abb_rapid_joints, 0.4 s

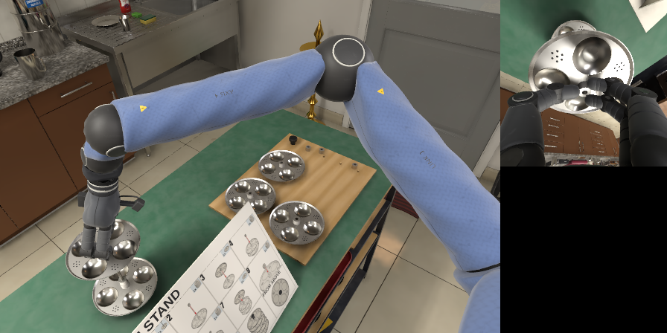R joints 120 3 -106 83 -59 31 33, 782 270 214, 4 31 -95, -84 53 14, 9, tips 0 -18 159, 15 14 160, -15 13 160. Torso joints 570. Base. Camera 175 240 894, 62 -40 -68, -58 -81 -4
MoveAbsJ [120.0,3.2,-106.0,83.3,-58.7,30.8,33.2], vmax, fine, tool0;
g_MoveTo 8.9;
Set_thumb [0.0,-17.7,158.7];
Set_index [15.2,14.4,160.5];
Set_middle [-15.2,13.0,160.0];
Set_torso [570.1];
Set_base [0.0,0.0,0.0];

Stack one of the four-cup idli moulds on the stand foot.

MoveAbsJ [118.8,3.4,-106.2,84.1,-58.2,29.3,33.4], vmax, fine, tool0;
g_MoveTo 0.0;
Set_thumb [0.0,-4.2,150.1];
Set_index [15.2,-1.4,149.7];
Set_middle [-15.2,4.2,155.7];
Set_base [0.0,0.1,0.0];
